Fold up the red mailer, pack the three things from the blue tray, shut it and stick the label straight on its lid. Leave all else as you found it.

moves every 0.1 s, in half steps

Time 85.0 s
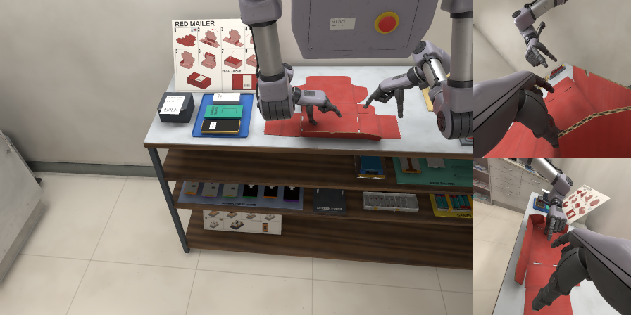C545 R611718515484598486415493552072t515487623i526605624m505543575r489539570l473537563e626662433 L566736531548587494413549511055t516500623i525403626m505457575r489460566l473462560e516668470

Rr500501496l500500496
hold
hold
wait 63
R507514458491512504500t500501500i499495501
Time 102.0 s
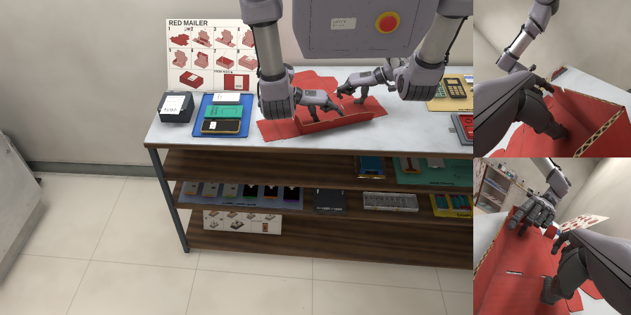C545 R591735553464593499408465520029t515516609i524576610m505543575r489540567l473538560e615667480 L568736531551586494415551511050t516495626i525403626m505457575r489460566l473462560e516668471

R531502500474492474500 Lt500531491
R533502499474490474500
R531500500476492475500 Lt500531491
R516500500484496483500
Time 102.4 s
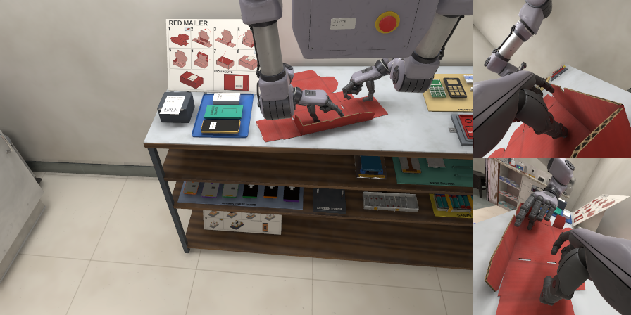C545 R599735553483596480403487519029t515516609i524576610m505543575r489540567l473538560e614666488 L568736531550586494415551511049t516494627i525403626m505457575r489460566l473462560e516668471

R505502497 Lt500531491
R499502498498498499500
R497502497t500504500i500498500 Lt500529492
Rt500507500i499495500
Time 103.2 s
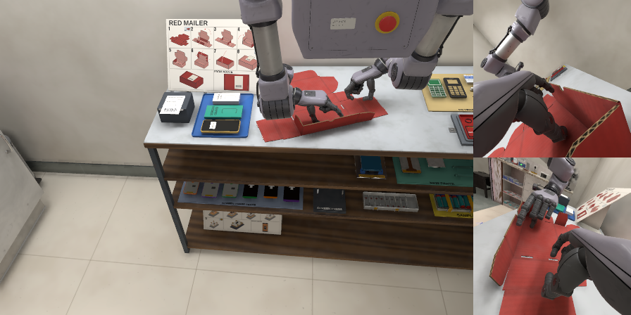C545 R600736553486596476402490518018t515523609i523569610m505543575r489540567l473538560e614665490 L568737531550586494415551511049t516493625i525403626m505457575r489460566l473462560e516668471

Rt500502500i500495500 Lt502523496
Rt500503500i500495500
Ri500495500 Lt502523496
Rt500503500i500495500
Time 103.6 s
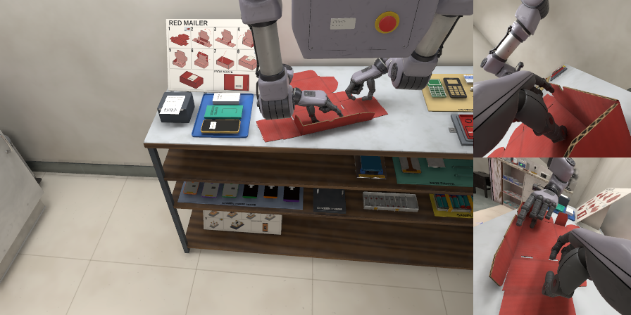C545 R600735553486596476402490518012t516526609i522563610m505543575r489540567l473538560e614665490 L567737531550586494415551512048t516493624i525403626m505457575r489460566l473462560e516668471

Rt500503499i500495499
Rt500504499i500495499
Rt500504500i500495500
Rt500504500i500495500
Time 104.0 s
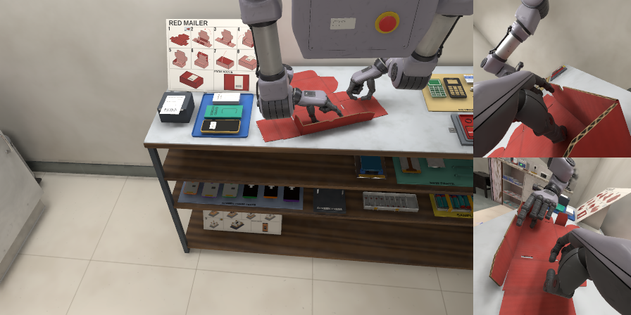C545 R600736553486596476402490518005t516530608i522556609m505543575r489540567l473538560e614665490 L567737531550586494415551512048t516493624i525403626m505457575r489460566l473462560e516668471

Rt500504500i500495500 Lt503523496
Rt500504500i500495500
Rt500504500
Rt500505500
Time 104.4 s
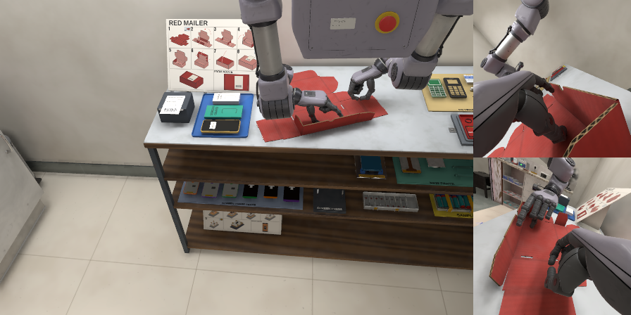C545 R600736553486596476402490518000t516535609i521550610m505543575r489540567l473538560e614665490 L567737531551586494415551512048t516493624i525403626m505457575r489460566l473462560e516668471

Rt500505500
Rt500505500
Rt500505500
Rt500502498i500497498m500500499r500500499
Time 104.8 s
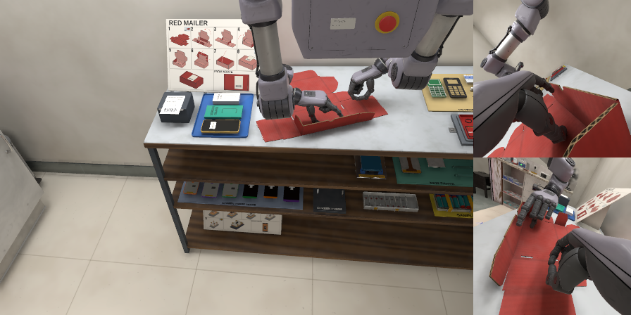C545 R600736553486596476402490518000t515540609i521551610m505543575r489540567l473538560e614665490 L567737531551586494415551512048t516493624i525403626m505457575r489460566l473462560e516668471

Rt501502498m500500497r500500497l500500498
Rl500500497
Rm500500497r500500497 Lt503523496
R497502495t500503499m500500497r500500497l500500498
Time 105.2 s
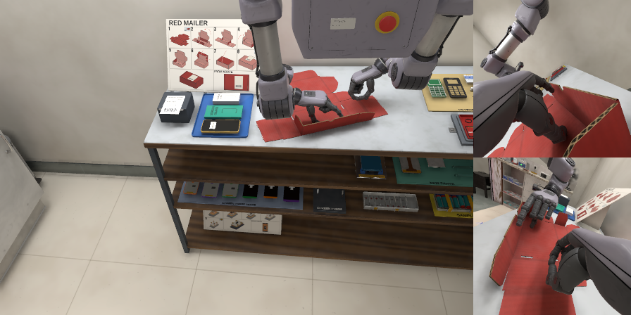C545 R600736553486596476402490518000t516540608i521550609m505544571r489540563l473538557e614665490 L567737531551586494415551512048t516493624i525403626m505457575r489460566l473462560e516668471

R495504495m500500497r500501498l500501498
Rr500501498
hold
hold
hold
Rt501502499
Ri500498499 Lt504523496
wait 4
Rt500501499
hold
hold
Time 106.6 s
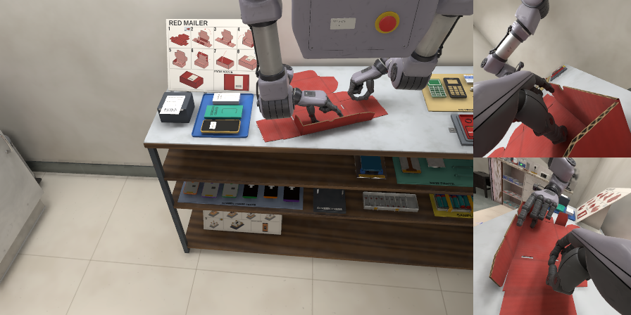C545 R599736552486596476402490518000t515539608i521550609m505544569r488541561l473539555e614665489 L567737531551586494415551512048t517493624i525403626m505457575r489460566l473462560e516668471

hold
hold
hold
hold
Lt503523497
hold
hold
Lt503523496
Rt501502499
hold
hold
hold
Rt500502499
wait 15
Rt501503499i500498499
hold
hold
Rt501502499
Lt502523496
hold
Rt500502499
hold
hold
hold
hold
hold
hold
hold
hold
Ri500499499
hold
hold
hold
Ri500498499
hold
hold
hold
hold
hold
hold
hold
hold
hold
hold
hold
hold
R501500519508500502500 L496512493
R504500540515500504500t500497500i500503500r500500501 L498510493
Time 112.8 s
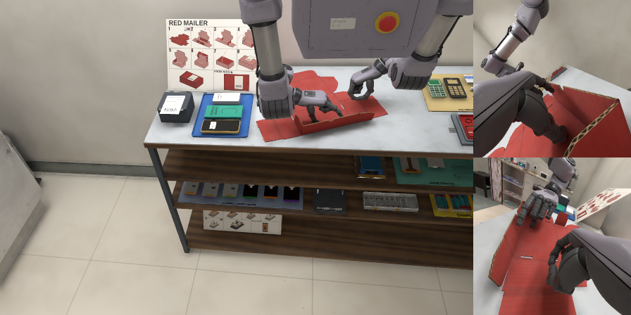C545 R599736554485596478402489518000t515540608i521550609m505544569r488541561l473539555e614665490 L567737531551586494415551512049t517493624i525403626m505457575r489460566l473462560e516668471

R507500552517500505500t500487501i501515501m500500503r500499503l500499502 L497508497500500500500
R505500551517502505500t500478501i502522501m500500505r500499505l500499504 L497508497
R505500553519502507500t500481501i502522500m500500505 L497508497
R505500553519500505500t500488501
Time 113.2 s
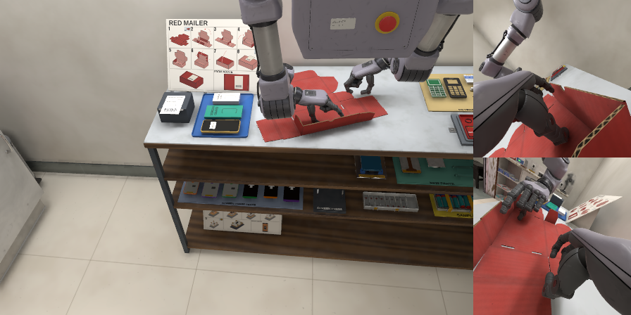C545 R601736565481598491403483517022t515521609i523571610m505543573r489540565l473538559e617663497 L568736532550586494415551512052t518497624i525403626m505457575r489460566l473462560e517668471

R507502552519500505500t501496499r500500501 Lt499519497
R505506545519500505500
R502520530 Lt498518497
R498532514506500502500 Lt497517496
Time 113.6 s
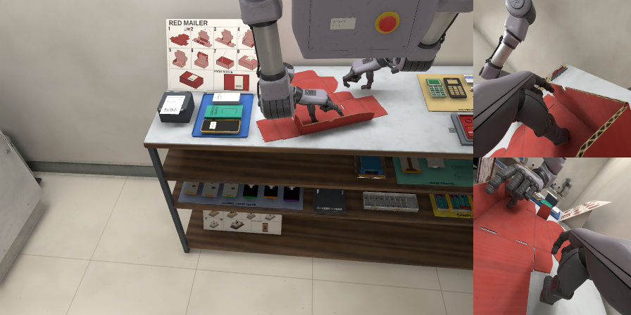C545 R602738575478598502403478514028t516517608i524577609m505543574r489540566l473538559e620659505 L568736532550586494414550512054t518499624i525403626m505457575r489460566l473462560e517668471

R498542506
R501544498 Lt497517496
R504526486
R507510473 Lt497517497
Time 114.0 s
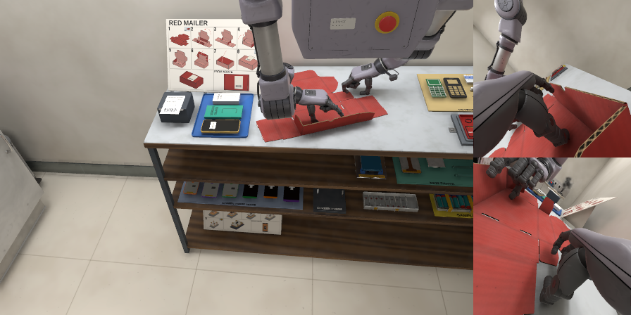C545 R602745576478597504404477514028t516517608i524577609m505543574r489540566l473538559e622655512 L568736532550587494414550511054t518499624i525403626m505457575r489460566l473462560e517668471

R511504468500506500500 L495510495
R516504469498512499500 Lt496517496
R521504466498518499500t501498501 Lt496517496
R523506459499520502500
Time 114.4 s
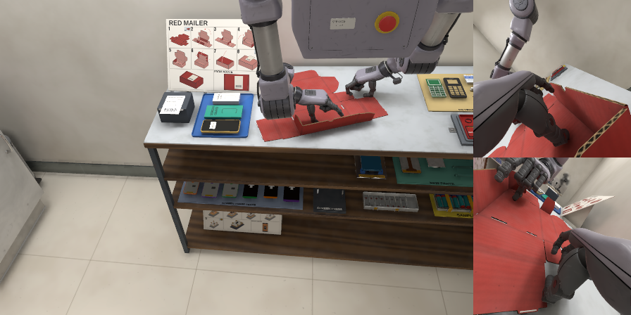C545 R605745570479598505405478521026t514519608i524577609m505543574r489540566l473538559e623661500 L568736532550586494414550511054t518499624i525403626m505457575r489460566l473462560e517668471

R526506455499520502500t502496501 Lt495516496
R526506455498520501500
R524506457499522502500t503494501 Lt495515497
R522506454499522502500 Lt495515497
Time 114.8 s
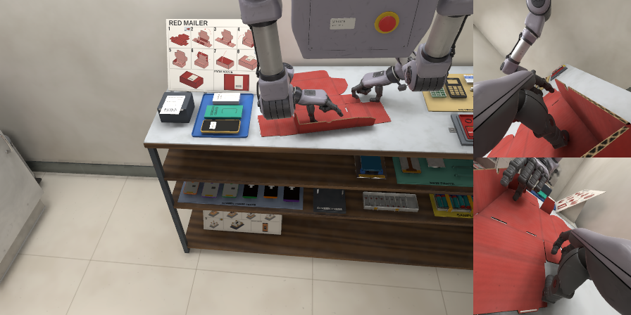C545 R610745563479598508409478534026t514519608i524577609m505543574r489540566l473538559e625666485 L567736532550587494414550511056t517500623i525403626m505457575r489460566l473462560e517668471

R521506454499520502500t503494501
R515506458499516502500t503494501 Lt494515497
R514506464499514502500t503494501
R510506470498512501500t504494501
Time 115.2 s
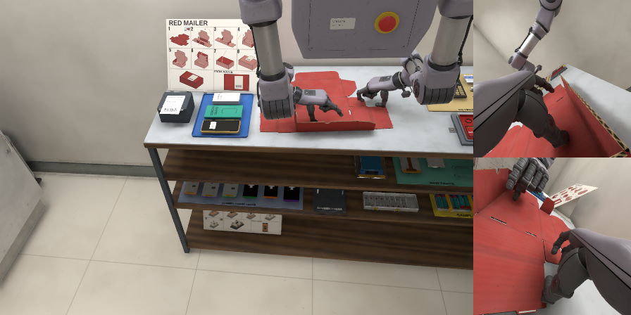C545 R614745557481597511414478545027t515518608i524577609m505543574r489540566l473538559e626668473 L567736532549587494414550511056t516501624i525403626m505457575r489460566l473462560e517668471

R506506479t503493501
R503504488
R501490496
R503474497
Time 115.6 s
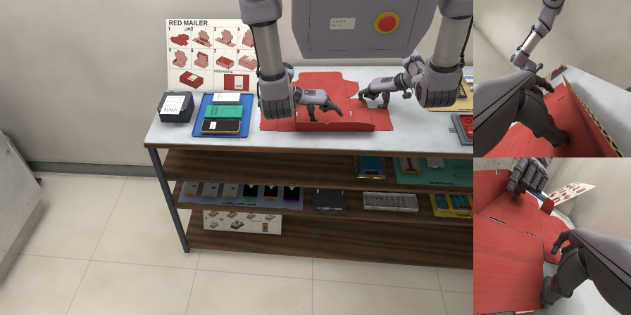C545 R614744555481598511415478547030t516515609i524577609m505543574r489540566l473538559e627668471 L567736532549587494414549511056t516501624i525403626m505457575r489460566l473462560e517668471

R499452481 Lt494514496
R494440459t500500499
R492434446t498504499
R493438448t498505499
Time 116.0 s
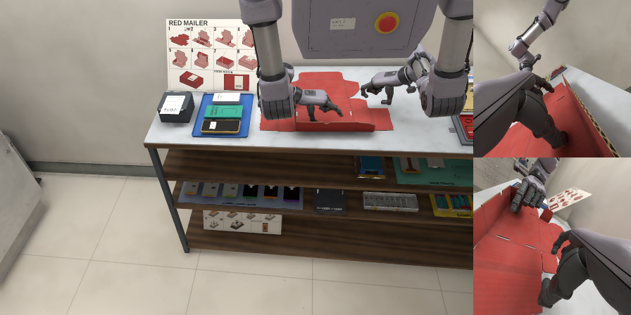C545 R614732548481598511415478548032t517513609i524577609m505543574r489540566l473538559e627668460 L567736531549587494414549511056t515501623i525403626m505457575r489460566l473462560e517668471

R495460465 Lt496514497
R497484487
hold
hold
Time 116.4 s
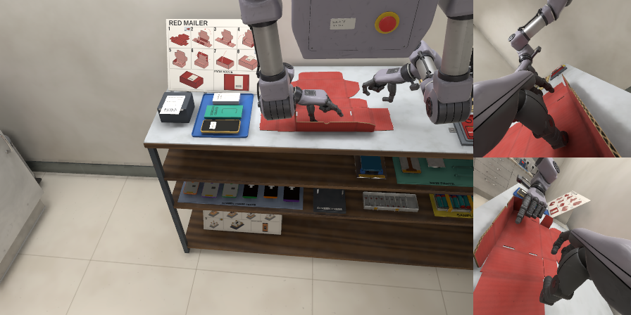C545 R613727544480597511415478548029t516516608i524577609m505543574r489540566l473538559e627667454 L567736531549587494414549511056t515501623i525403626m505457575r489460566l473462560e517668471

Lt496514497
hold
hold
R501500502
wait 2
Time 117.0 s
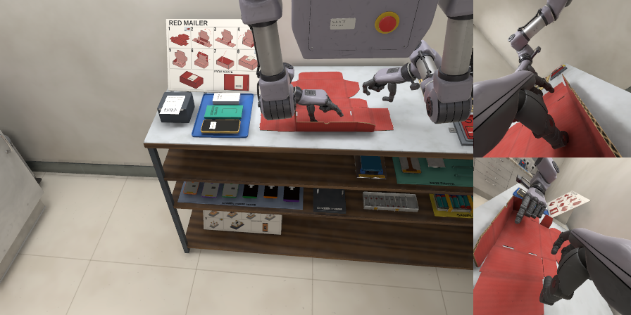C545 R613727544480597511415478548029t516516608i524577609m505543574r489540566l473538559e628667454 L567736531549587494414549511057t516501623i525403626m505457575r489460566l473462560e517668471

Lt496514497
hold
hold
hold
hold
hold
Lt497514497
hold
hold
L499512498
hold
hold
hold
hold
Lt496514497
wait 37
R511488459487506501500t500499500i500501500 L496492501
R522478419475510502500t499495505i500504505 L492476508
R528476394468510502500t499492509i500507509 L483478524499498496500t498508498
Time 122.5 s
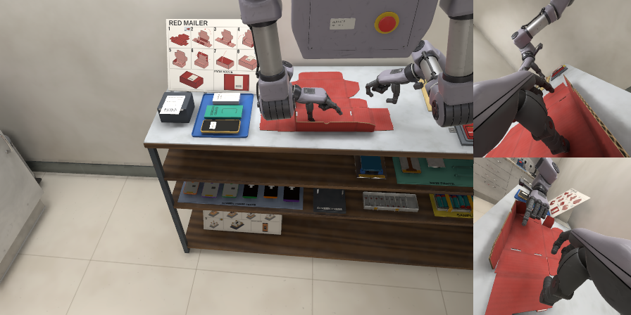C545 R616725536480598503417482552031t515515610i524578611m505543574r489540566l473538559e631666447 L567734532549587494414550511068t512513621i525403626m505457575r489460566l473462560e516668470

R525478399468510504500t500490513i501510513 L475492541499496496500t502495503
R513482404468512504500t500492511i500507511 L476514537499496498500t503491504
R501492401468512504500t500495506i500504506 L487530519
R482508404472514505500t500498502i500503502 L498532501
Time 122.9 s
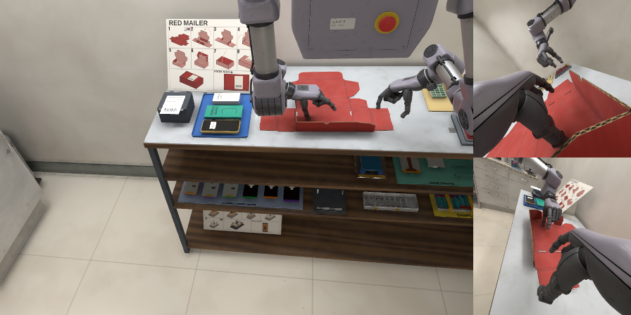C545 R619721514478596483422493562048t515504624i524589625m505543574r489540566l473538559e639659432 L562735539551586494415551509062t515507624i525403626m505457575r489460566l473462560e511669477

R467524415475514508500 L501530496
R469544438480512505500t500498500
R481560470487508503500 L509526490t496504499
R494572498 Lt496506498
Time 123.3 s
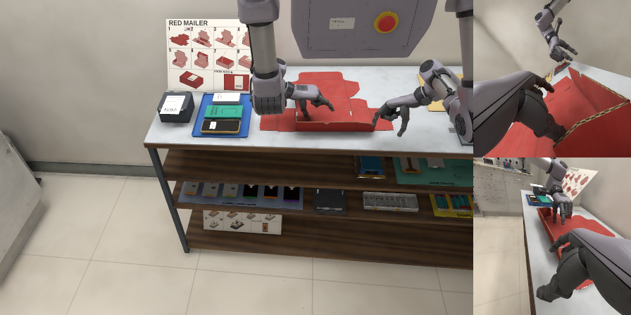C545 R612729501472592471428500569050t515502624i525591626m505543574r489540566l473538559e632658426 L561736540548588495413548508055t518500626i525403626m505457575r489460566l473462560e512668477

R502576517 Lt495508498
R507550529 Lt495509498
R508518531 Lt494510498
R508498531 Lt494511498
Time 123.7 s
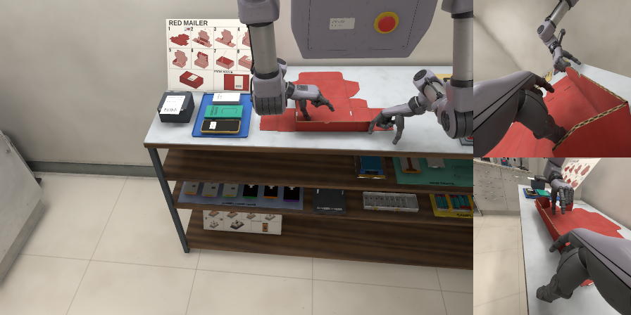C545 R612740506471591471428500569051t515502624i525591626m505543574r489540566l473538559e629662434 L561736540547588495412547508056t518500625i525403626m505457575r489460566l473462560e512668477

R506494531 Lt493511497
R505494528 Lt493512497
R505492526
R506494518 Lt492513497
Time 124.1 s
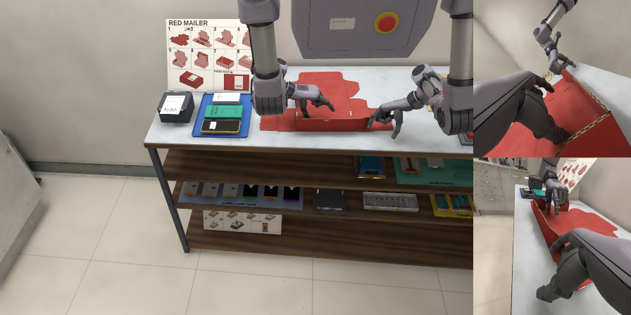C545 R613739512472591471428500569051t515502624i525591626m505543574r489540566l473538559e629664439 L561736539547588495412547508057t517501625i525403626m505457575r489460566l473462560e512668476

hold
Lt492514496
Lt492514495
Ri500501500 Lt492514495
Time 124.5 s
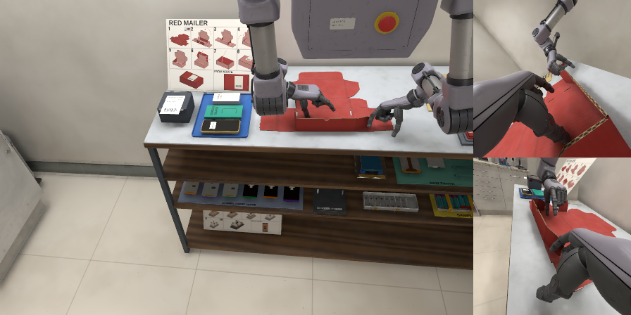C545 R613739513472591471428500569051t515502624i525591626m505543574r489540566l473538559e629664440 L562736539547588495412547508058t516502625i525403626m505457575r489460566l473462560e512668476

Lt491515495
hold
Lt491515495
Lt491515495
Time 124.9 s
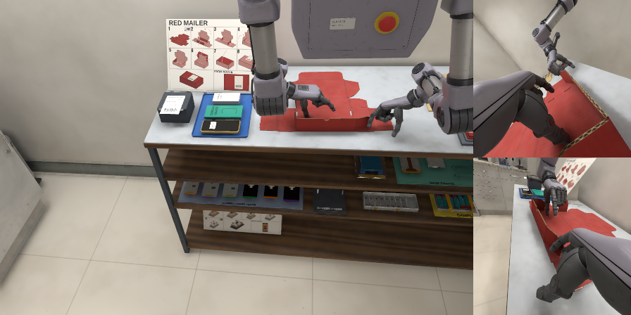C545 R613739513472591471428500569051t515502624i525591626m505543574r489540566l473538559e629664440 L562736539547588495412547507058t516503625i525403626m505457575r489460566l473462560e513668476

R502500499 Lt491516494
hold
hold
Lt491516494
hold
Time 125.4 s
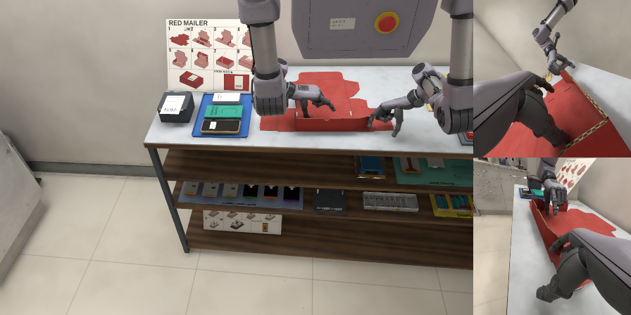C545 R613739513472591471428500569051t515502624i525591626m505543574r489540566l473538559e629664440 L562736539547588495412547507059t515504624i525403626m505457575r489460566l473462560e513668476

R497502512 Lt491515495
R490506530 Lt491514495
R480506544 Lt491513495
R470504544 Lt492513495
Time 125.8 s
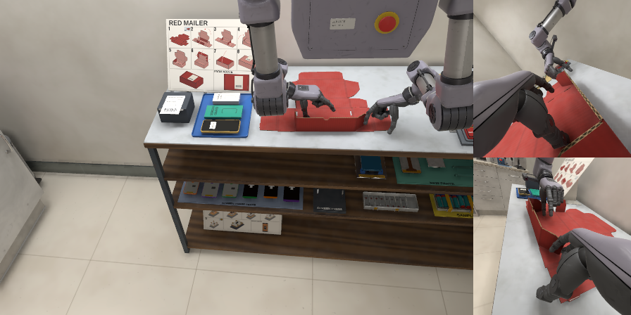C545 R610740519472591471428500569051t515502624i525591626m505543574r489540566l473538559e626666445 L562736539547588495412547507059t515503623i525403626m505457575r489460566l473462560e513668476

R462502535 Lt492512496
R455500527
R448498515i500502499
R448498503
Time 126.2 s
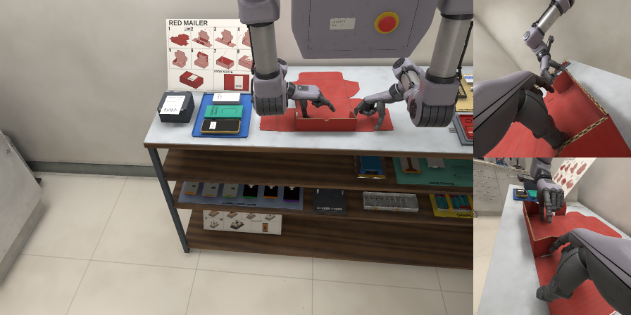C545 R600740524472591471428500569050t515502624i524590625m505543574r489540566l473538559e616668451 L562736539547588495412547507059t515503623i525403626m505457575r489460566l473462560e512668476

R450500487
R453502475
R459502466
R469500463
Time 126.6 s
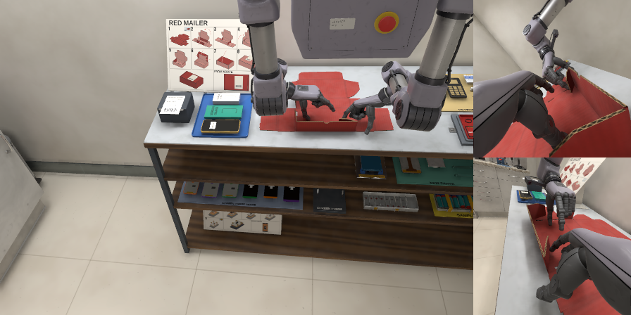C545 R590740519472591471428500569051t515502624i525592625m505543574r489540566l473538559e606666448 L561736539547588495412548507058t515503623i525403626m505457575r489460566l473462560e512668476

R482500468
Ri500500501
R514500510
R544500538
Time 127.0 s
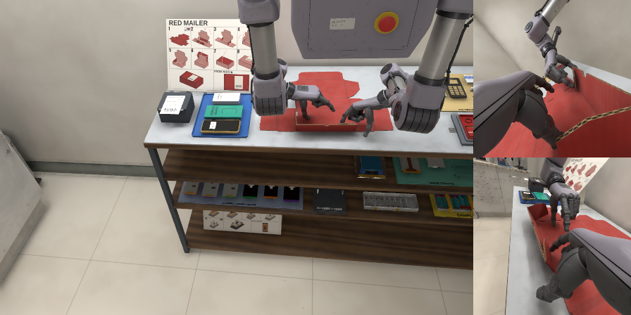C545 R590740518472591471428500570052t515502624i525593626m505543574r489540566l473538559e604665445 L561736539547588495412548507058t515503623i525403626m505457575r489460566l473462560e512668476

R567500551502496499500t500505496i499494497
R574498542507490498500t500509491i499491492
R562498525511484497500t500511487i499490488
R551496518518478496500t501508489i500491487
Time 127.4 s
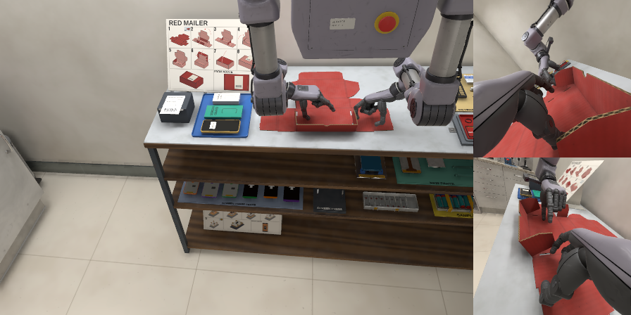C545 R604739526476593474422497563035t515513613i524581616m505543574r489540566l473538559e617668452 L561736539547588495412548507059t515503623i525403626m505457575r489460566l473462560e512668476

R543496516520474495500i500496493
R540496515520472495500t501500500i500499500
R540496515520472495500t500506498i499495499m500500499r500500499l500500499 Lt493512497
R542496515522472495500t500501498i500499498m500500501r500500501l500500501
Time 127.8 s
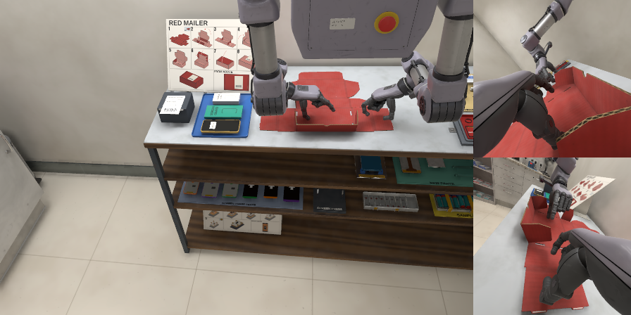C545 R613739530483597485411492545027t516517609i523575611m505543574r489540566l473538559e624668456 L561736539547588495412548507058t515503623i525403626m505457575r489460566l473462560e512668476

R543496516522472495500t500503500i500497499m500500499r500500499l500500499
R542496513520472495500t500499500i500501500m500500501r500500501l500500501
R542496513520474495500t500499500i500501500
R542496515522472495500i500501499
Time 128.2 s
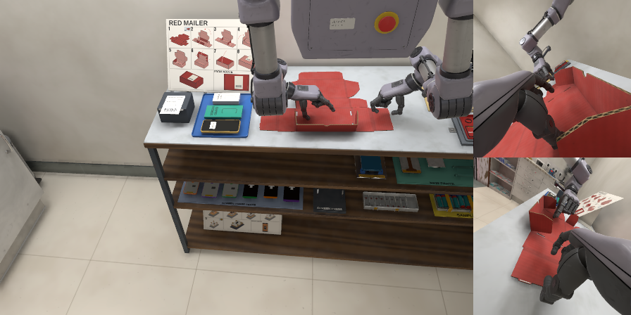C545 R621738534488599497404489525028t516517609i524576610m505543575r489540566l473538560e631667459 L561736539547588495412548508058t515503623i525403626m505457575r489460566l473462560e512668476

R534498511516478496500
hold
R506500500502498499500
hold
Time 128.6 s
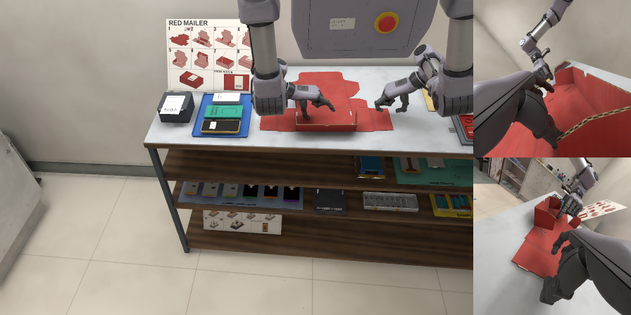C545 R625738535490599502402489517028t516517609i524576610m505543575r489540567l473538560e634667460 L561736539547588495412548508058t515503623i525403626m505457575r489460566l473462560e512668476

R502500499
hold
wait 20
R501524498
R501548498
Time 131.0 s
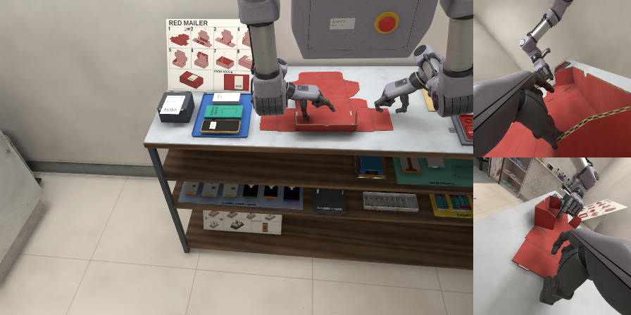C545 R625739535490599502402490517028t516517609i524576610m505543575r489540567l473538560e634667461 L561736539547588495412548508058t515503623i525403626m505457575r489460566l473462560e512668476

R501546498
R500528500
R494514500
R485504502
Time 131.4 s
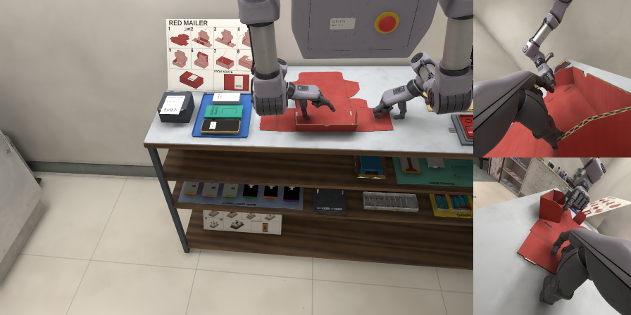C545 R624746535490599502402490517028t516517608i524576610m505543575r489540567l473538560e632667464 L562736539547588495412548508059t515504623i525403626m505457575r489460566l473462560e512668476

R475504500
R475504500
Rt499500500
R492502498
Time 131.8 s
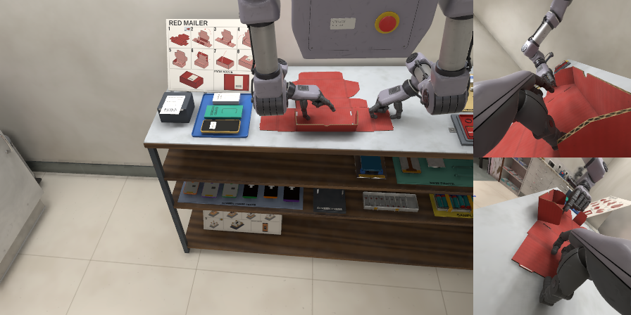C545 R621746536491600502402490517029t516515608i524576610m505543575r489540567l473538560e629668464 L562736539547588495412547507059t515504623i525403626m505457575r489460566l473462560e512668476

R494500498499500504500t499501500
R494494498500500506500
R494490498502500509500t500502500
R494488498
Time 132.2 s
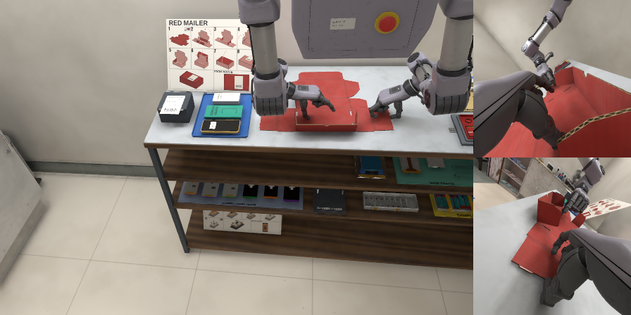C545 R620745535488599502402487517031t515514609i524576610m505543575r489540567l473538560e630668463 L562736539547588495412547507059t515504623i525403626m505457575r489460566l473462560e512669476

R494488500500500506500t500503499
R494486500500500508500t501504499
R492478500501500513500 Lt492512497
R487472501502500515500t501505498
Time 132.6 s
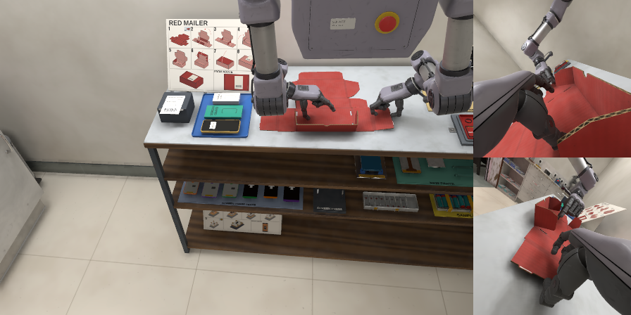C545 R620742535482598503403482517031t515514610i524576610m505543575r489540567l473538560e633667463 L562736539547588495412547507059t515504623i525403626m505457575r489460566l473462560e512668476

R482468499502500515500t501506498
R477466500503500513500
R471466501502500509500
R473470501500500506500t501505499
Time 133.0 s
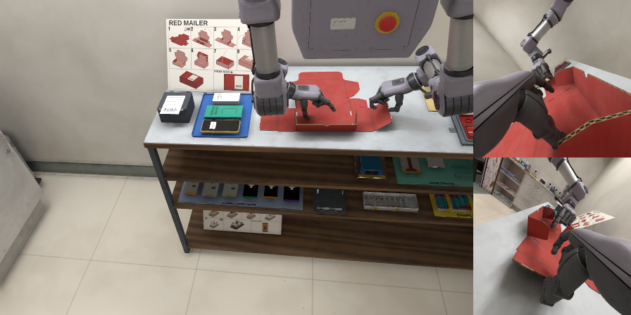C545 R617735536475597505405475516029t515515608i524576610m505543575r489540567l473538560e634667460 L562736539547588495412547507060t515505623i525403626m505457575r489460566l473462560e512668476

R498490499499500502500t500505499
R524506502499502496500
R528498526498502491500 Lt492512496
R511480553498500491500
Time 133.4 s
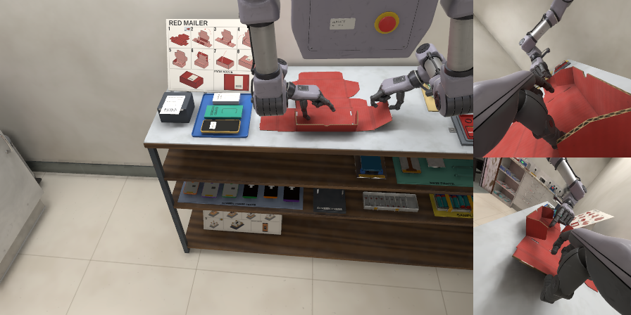C545 R619734538477597504404477517026t516519607i524576610m505543575r489540567l473538560e635667462 L562736539547588495412547507059t515503623i525403626m505457575r489460566l473462560e512668476

R487480571500498494500t500500501
R472494575499500496500t500497501
R461504579499500496500
R462506573499500496500
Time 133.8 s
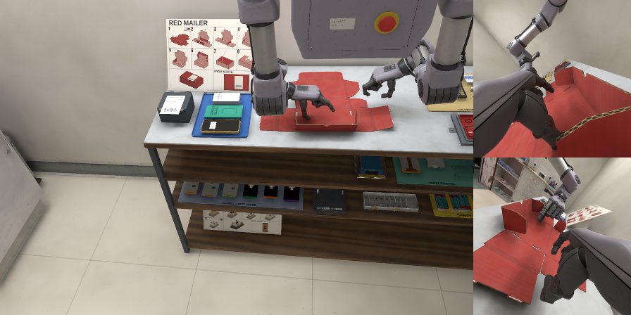C545 R614732553481598503403480517027t515518608i524576610m505543575r489540567l473538560e628667477 L561736539547588495412548508058t515503623i525403626m505457575r489460566l473462560e512668476

R476504545
Rt500499500
R502502499
hold
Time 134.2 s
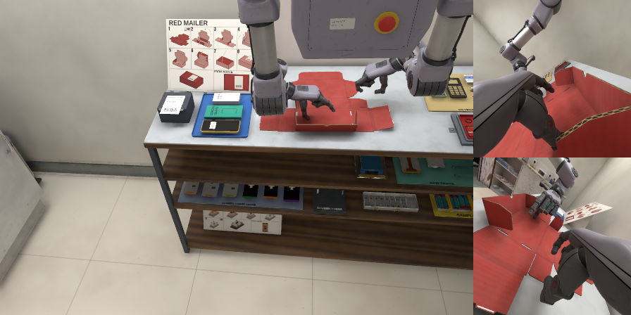C545 R611732559482598503403482517028t515517608i524576610m505543575r489540567l473538560e624667483 L561736539547588495412548508059t515503623i525403626m505457575r489460566l473462560e512668476

hold
hold
Lt493512497
hold
hold
hold
hold
hold
hold
hold
Lt494513497
hold
hold
hold
hold
hold
hold
hold
hold
hold
Lt493512497
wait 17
R494526500500500494500
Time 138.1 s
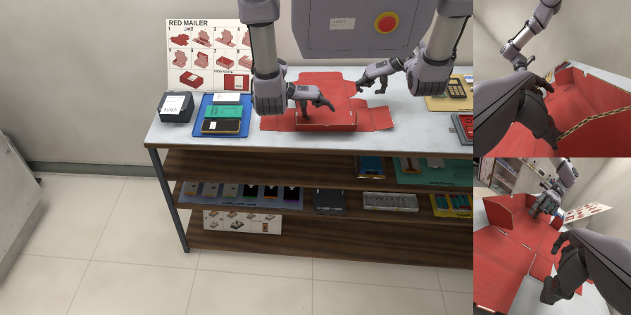C545 R611733559482598503403482517028t515517608i524576610m505543575r489540567l473538560e624667483 L562736539547588495412548508059t515503623i525403626m505457575r489460566l473462560e512668476

R487552501499500489500
R483560502497500489500
R489550501498500491500
R496536501500500494500
